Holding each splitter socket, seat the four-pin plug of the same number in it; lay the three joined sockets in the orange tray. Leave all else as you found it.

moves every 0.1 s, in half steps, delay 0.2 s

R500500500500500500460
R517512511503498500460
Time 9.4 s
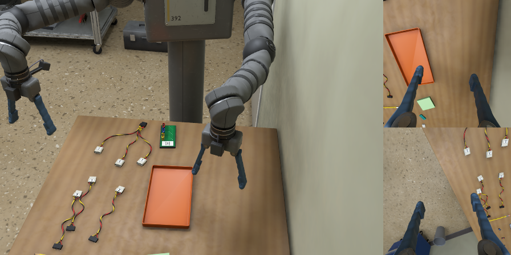C539 R380702496500600500592500460124e353653574 L518716456500600500592500460124e551658532

R544528528510494498460
R573548546515490497500
R591562556519486495460
R601572563521486494460
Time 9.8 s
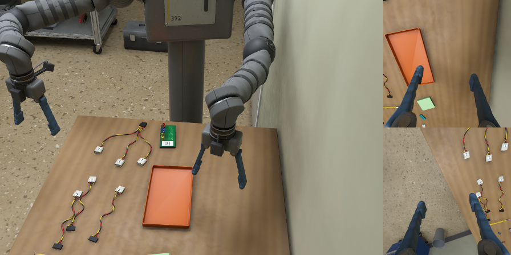C539 R386706500501600504593501463092e354654574 L518716456500600500592500460124e551658532

R604576566520486491460
R604578566519486492472
R602580564519486492500e525556482
R598580561516488493500e528562484
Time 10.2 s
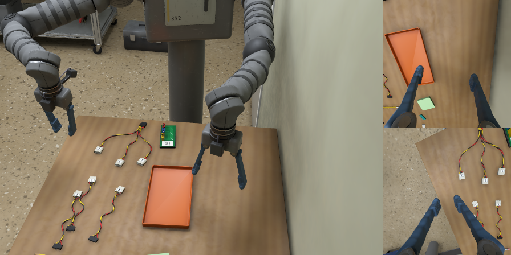C539 R403719511503599516596501471033e356660571 L518716456500600500592500460124e551658532

R589582556513492493500
R569572542
R547560528504498498500
R524538514
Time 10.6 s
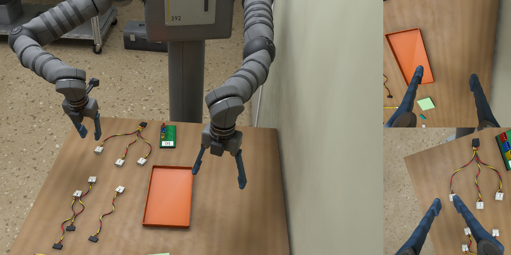C539 R418731520505597524597500477033e360668569 L518716456500600500592500460124e551658532

R511520506
hold
hold
hold
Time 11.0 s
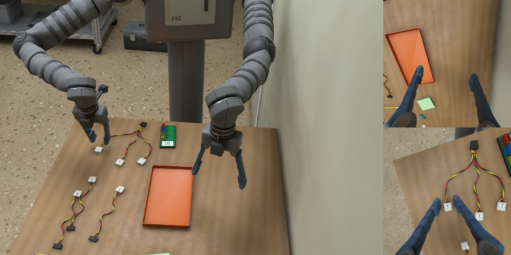C539 R422738523505597525597500477033e363674569 L518716456500600500592500460124e551658532

R498516499
R498530499
R500536500
R500530500
R501522498
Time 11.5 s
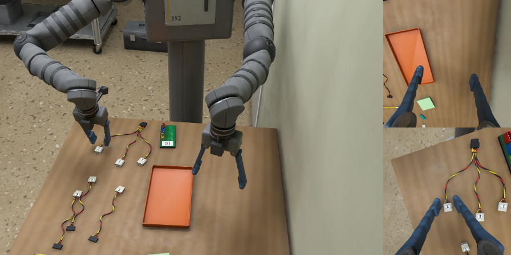C539 R422741523506597525597500477033e363675569 L518716456500600500592500460124e551659532

R500518500
hold
R500506500
hold
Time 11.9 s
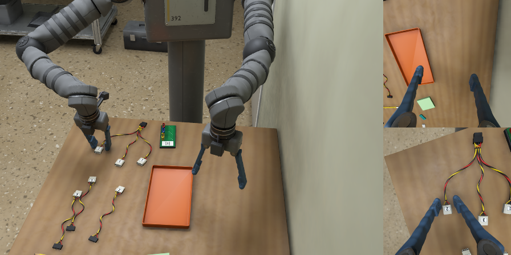C539 R422744523506597525597500477033e364677570 L518716456500600500592500460124e551659532

R500506500500500500490
R500506500500500500490
R500506500500500500490
hold
R500504500501500498490
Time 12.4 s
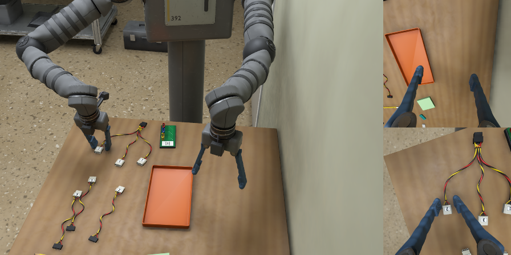C539 R422744523506597525597500477024e364677570 L518716456500600500592500460124e551659532

R500504500501500498490
R500504500500500500490
hold
hold
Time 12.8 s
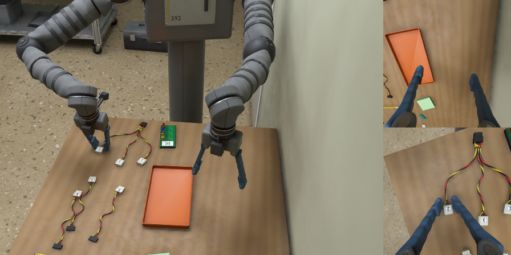C539 R422744523506597525597500477024e364677570 L518716456500600500592500460124e551659532

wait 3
R503492500500512500500e497500503
R504480498500524500500e493492505
R508474496497544500500e487484510
R509480495497560500500e482480516
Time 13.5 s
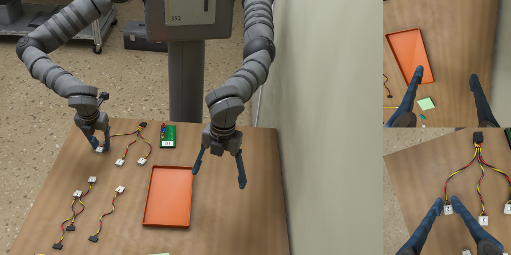C539 R422744523506597525597500476023e364677570 L518716456500600500592500460124e551659532

R509490495497570500500e481480521
R509496495500574500500e481482523
R509502495501570498500e484486523
R509508495501562498500
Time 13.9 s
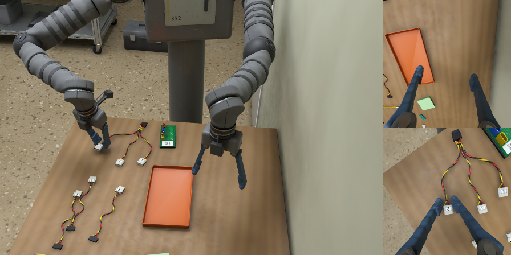C539 R424741522514597520582500442023e361673573 L518716456500600500592500460124e551658532

R507518495500544497500
R504522498500526497500
R503518500
R500508500500504500500
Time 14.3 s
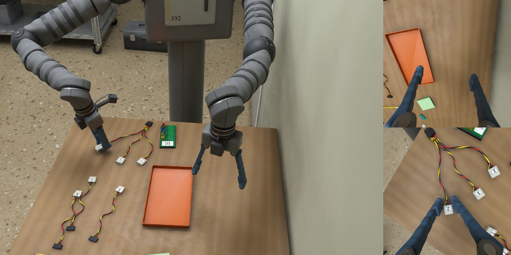C539 R425743521520597514557500418023e359673576 L518716456500600500592500460124e551659532

hold
hold
R500500500
R500500500500500500510
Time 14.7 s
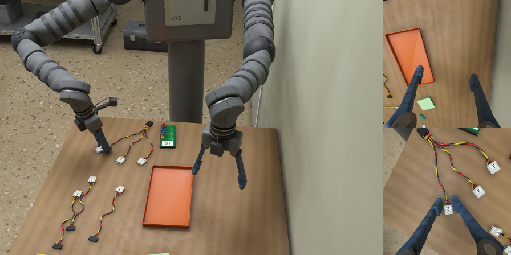C539 R425744521521597514555500416023e359673576 L518716456500600500592500460124e551659532

hold
R500498500
hold
hold
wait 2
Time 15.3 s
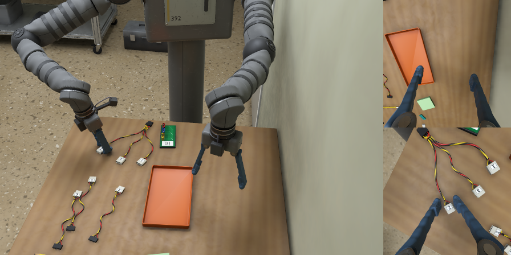C539 R425744521521597514555500416033e359673576 L518716456500600500592500460124e551658532

hold
R507480482496488499500 L483502512495522503460
R512462463491474498500 L466506524488544506460
R516458451483450499500 L448510535481564508460
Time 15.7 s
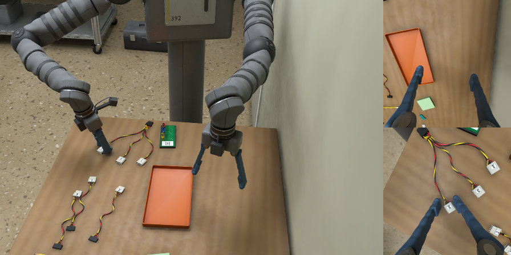C539 R425744521521597514555500416033e359673576 L518716456500600500592500460124e551659532

R516468451477430500500 L438510542478574508500
R516478454474416500500e528528469 L432510546477580507460
R514484454474412500500e530530473 L431510547475580503460
R514488457475410503500e528530474 L431510547472580500460
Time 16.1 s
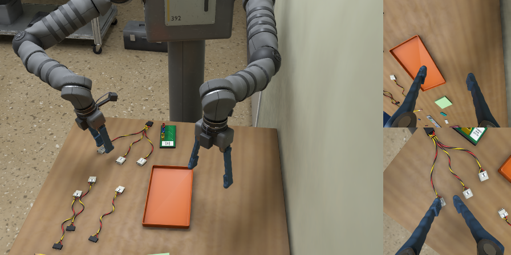C539 R428738514519598511574493433033e362674571 L510717461495599491574497433095e558670535

R511490458476410504500e527526476 L431510547470580499460
R511492460477410507500e529524477 L431510547470580496478
R510492462478410508500e528524479 L431510547467578494500
R512494463478410508500e529524480 L428510548466578491500
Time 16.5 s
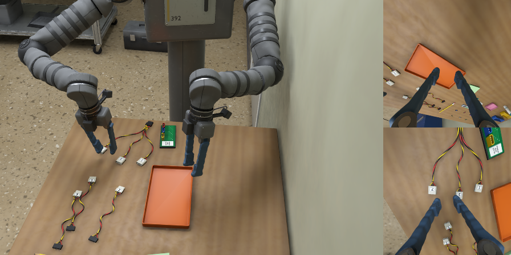C539 R430736507514599505597487482033e367679567 L498719469487597478535484408039e562680540

R513494462480408509500e529524480 L428510548463576488500
R513494462481408511500e529524480 L428512548463576486500
R512496463483410512500e531522481 L430512549460574483500
R512496463483410515500e531522481 L430512549458572482500
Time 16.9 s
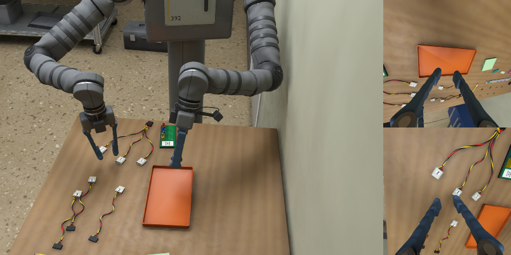C539 R432734499509600497590493544033e373684562 L484721478479591465483461409033e563689546

R512496463485410516500e531522481 L429512550457570481500
R512496463486408517500e532520482 L426512551456570478500
R510496462488410518500e532520482 L425512552453568475500
R510498462488410518500 L422512553453566472500
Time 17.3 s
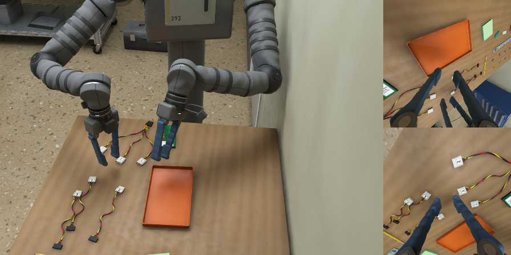C539 R435734493504600491554505584033e379688559 L472723486472584454443446438033e564692548

R512498463488410521500 L423512554451564471500
R512500463490410522500 L421512554451562468500
R512500463491410524500e532516482 L422514555449560467500
R511500460493410525500e534516484 L418514557446558465500
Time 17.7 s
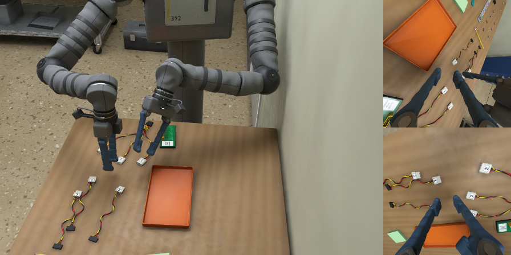C539 R436733486499599485501515599033e384691556 L458725495465575444417447482033e561692548

R513500459494410526500e534514484 L417518559445556463500
R513502459495410529500 L410520564446554462500
R514504457495412529500 L406522566447550460500
R515506456496414530500 L406526566454540465500
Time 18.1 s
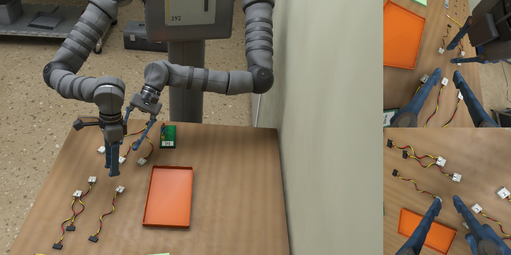C539 R438733479494598479448514584033e390693552 L444728505459563434409469527033e553690546

R516510451497420529500 L411530562464530474500
R515518456498442522500 L433530549478518485500
R512522463498466512500 L455528533
R508520478499486504500 L478518518
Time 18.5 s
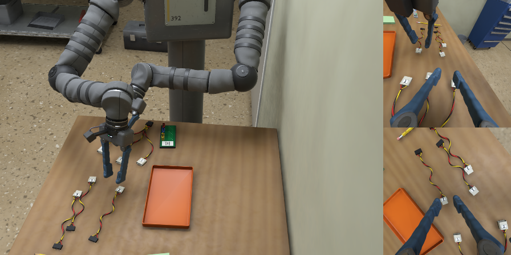C539 R441734473489596474415505552033e394693549 L430732515455555429414495551033e541689547

L491510508
hold
hold
hold
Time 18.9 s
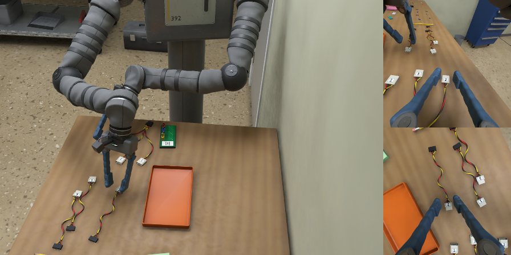C539 R442737468488595472408500539033e397693548 L424736519454553428416500554033e535690550

R498516499 L502514501500494500500
R498530499 L503530503500488500500
R500536500 L502536504500488500500
R500530500 L502532501
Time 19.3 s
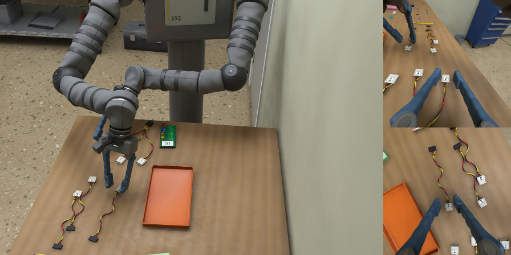C539 R442740468488595472408500539033e397694548 L424738519456553427414500552033e534692551

R500522500 L500522500
R500516500 L500516500
L500510500
hold
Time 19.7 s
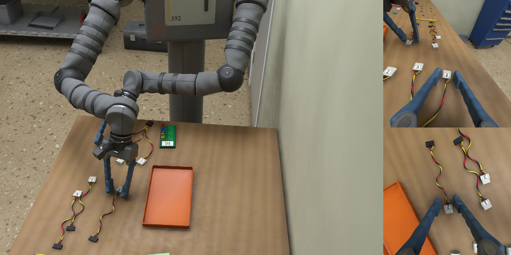C539 R442744468488595472408500539033e397695549 L424742519459553426413500549033e532694554

R500504500
R500504500500500500490 L500504500501500498490
R500504500500500500490 L500504500501500498490
R500504500500500500490 L500504500500500500490
R500504500500500500490
R500502500500500500489 L501504498500500500489
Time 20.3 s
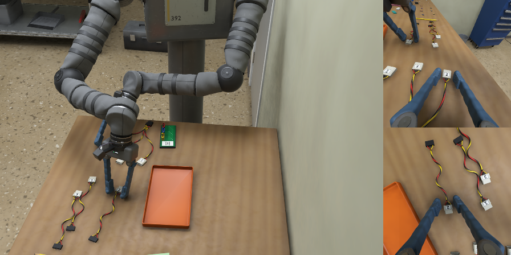C539 R442744467488595472408500539024e397696549 L424742519459553426413500549029e532694554

hold
hold
hold
hold
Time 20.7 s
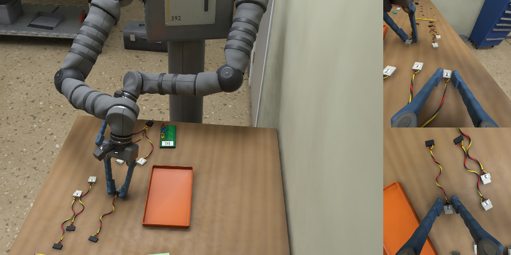C539 R442744467488595472408500539022e397696549 L424743519459553426413500549023e532694554

hold
R499474502e501498498 L500498500501512498500e516478477
R496444502 L499492502501526498500
R492410504 L497492503500540500500
R484392507499502502500 L496494505502546501500
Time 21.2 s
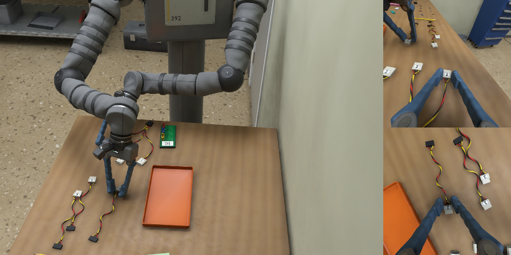C539 R442741468488595471408500539021e397695549 L424742519455553428416500554022e534692551

R474386513497502503500 L497504503502540501500
R463386517495504503500 L499508502502530501500
R450392524492506507500 L499508502
R437400531487508510500e437448511
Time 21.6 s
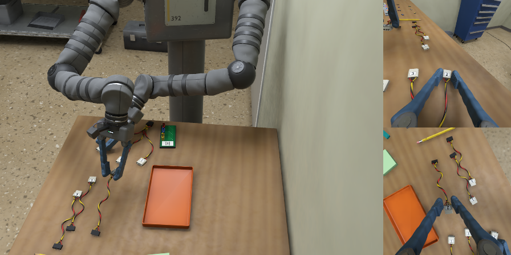C539 R438722470487594469408500540021e392687546 L423742520439553441430500572022e541683544

R421414537481512511500 L500502500500502500500
R412430542477514512500
R409450543476514514500
R417466539476512514500 L500502500
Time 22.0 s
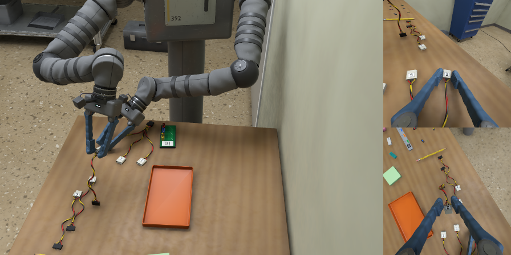C539 R426706476480589460411500546021e379679550 L423743520437553443433500574022e542682543

R443482526484510510500
hold
hold
hold
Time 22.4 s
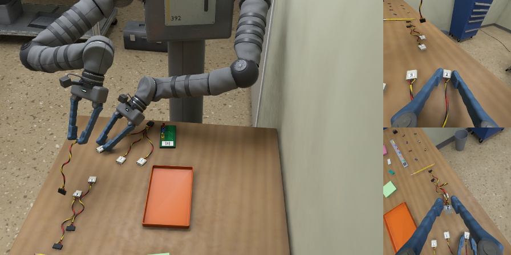C539 R415702481472583452414500551021e370676559 L423743520437553443433500574022e542682543

hold
hold
hold
hold
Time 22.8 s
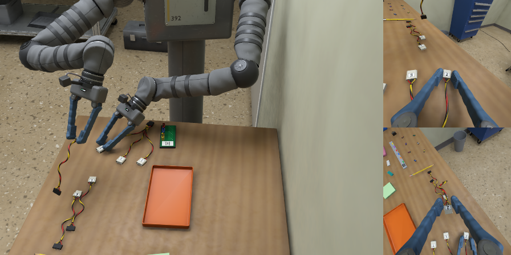C539 R415702481471583452414499551021e370676558 L423743520437553443433500574022e542682543

hold
hold
hold
hold
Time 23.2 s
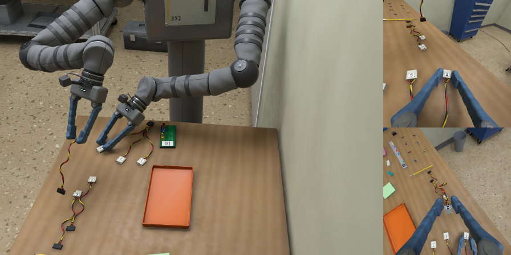C539 R415702481471583452414499551021e370676558 L423743520437553443433500574022e542682543

hold
hold
hold
hold
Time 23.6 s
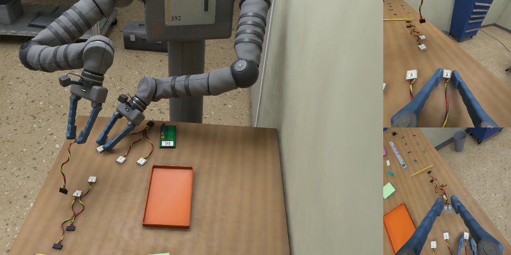C539 R415702481471583452414499551021e370676558 L423743520437553443433500574022e542682543

hold
hold
hold
hold
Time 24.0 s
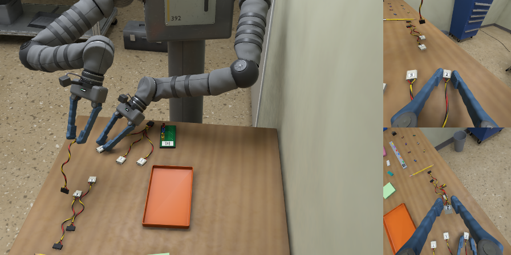C539 R415702481471583452414499551021e370676558 L423743520437553443433500574022e542682543

hold
hold
hold
hold
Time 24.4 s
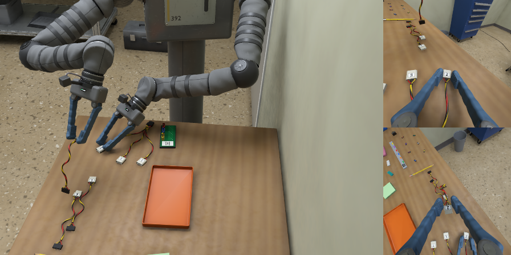C539 R415702481471583452414499551021e370676558 L423743520437553443433500574022e542682543

hold
R484516520
R472534541501502498500e467502553
R466558568506508492500e458500569
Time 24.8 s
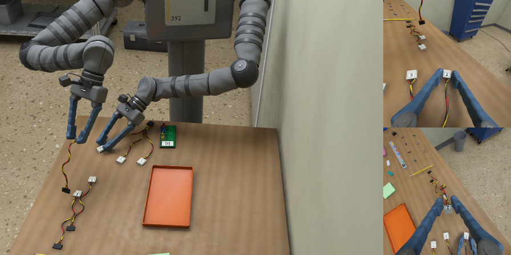C539 R414702481471583452414499551021e370676559 L423743520437553443433500574022e542682543

R476576581513516487500
R488592588518524484500
R499600587522530482500
R509606582523532480500
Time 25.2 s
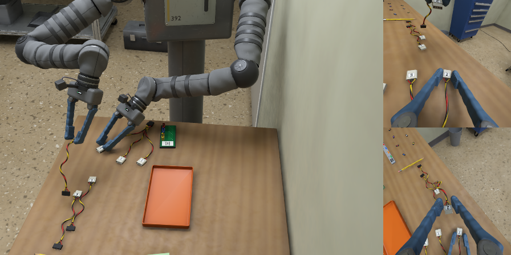C539 R410714494473587459418502558021e363675570 L423743520437553443433500574022e542682543

R512606574524530483500
R514604560517524488500e507536526
R513596544512516492500
R510578526
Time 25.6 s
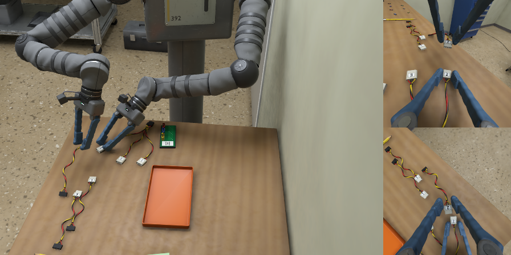C539 R411730506476593474429501570021e362677574 L423743520437553443433500574022e542682543

R507556513
R503530505
R500514503
hold
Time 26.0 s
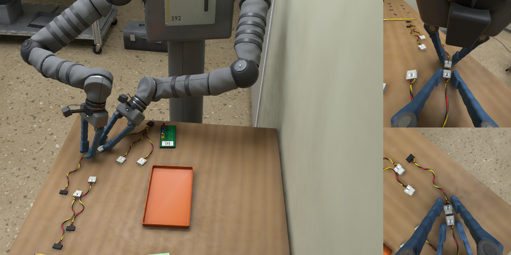C539 R413744511477595479433500574021e364684578 L423743520437553443433500574022e542682543

hold
hold
R503500503
R506500502500498503500
R507500503
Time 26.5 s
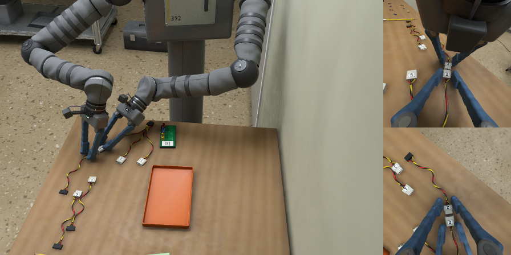C539 R413744511477595479433500574021e364684579 L423743520437553443433500574022e542682543

R507500503
R506498505
R506500505
R505500507
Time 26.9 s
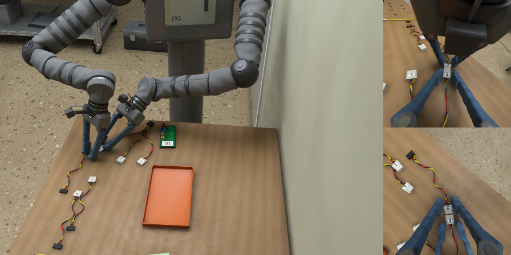C539 R414744511476595479432499573021e365685578 L423743520437553443433500574022e542682543

R508504506501500498500 L498502499
R509504508 L497504497
R511506509
L497504495
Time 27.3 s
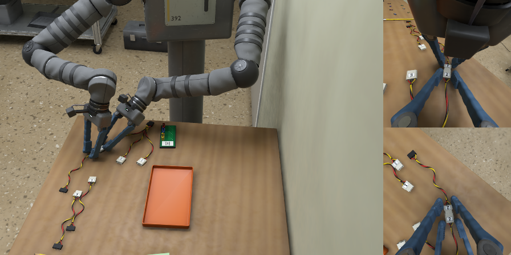C539 R414744512476595479432499573021e365685578 L423743520437553443433500574022e542682543

hold
hold
R511506509503500497500 L495504493
R516508513 L493504489
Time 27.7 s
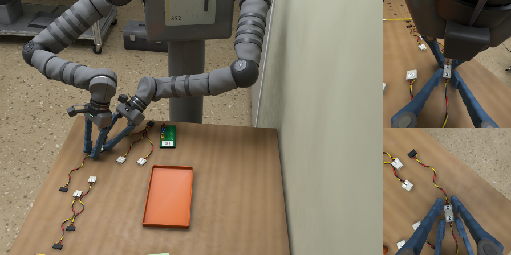C539 R415744512476595479432499573021e365685578 L423743520437553443433500574022e542682543

R520508516504500495500 L492506488
R523510519 L490506487
R523510519 L488506486
R525510520505498494500
R525510520 L488506483
